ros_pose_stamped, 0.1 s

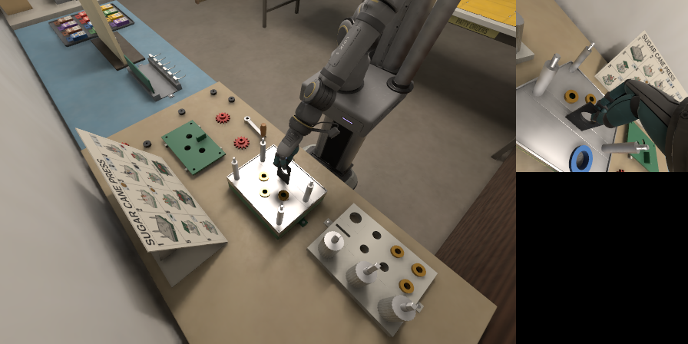R 469 89 143, 3 0 -100, 100 -7 3, 1, tips 13 31 105, 18 44 106, 5 45 106. Base. Camera 805 326 718, -38 -40 -83, -72 70 -1
pose: {position: {x: 0.4687, y: 0.0894, z: 0.1429}, orientation: {x: 0.730, y: 0.683, z: 0.009, w: 0.011}}
gripper: {position: 0.0007}
thumb: {thumb_x: 0.0127, thumb_y: 0.0312, thumb_z: 0.1046}
index: {index_x: 0.0180, index_y: 0.0443, index_z: 0.1058}
middle: {middle_x: 0.0045, middle_y: 0.0447, middle_z: 0.1055}
base: {forward: 0.0000, left: 0.0000, turn_left: 0.000}

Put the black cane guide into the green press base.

pose: {position: {x: 0.4687, y: 0.0892, z: 0.1414}, orientation: {x: 0.730, y: 0.683, z: 0.009, w: 0.011}}
gripper: {position: 0.0000}
thumb: {thumb_x: 0.0134, thumb_y: 0.0499, thumb_z: 0.0972}
index: {index_x: 0.0167, index_y: 0.0333, index_z: 0.1013}
middle: {middle_x: 0.0044, middle_y: 0.0378, middle_z: 0.1021}
base: {forward: -0.0001, left: -0.0002, turn_left: 0.000}
